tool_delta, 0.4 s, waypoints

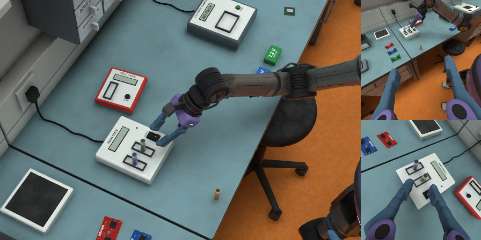R -17 1260 780, -62 75 -22, -35 -1 94, 36. L 306 1097 392, -45 54 71, 77 -17 62, 100. Camera 1374, 3 84 55, 100 -3 0

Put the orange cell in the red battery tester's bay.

R453422466514500486505 L500500500
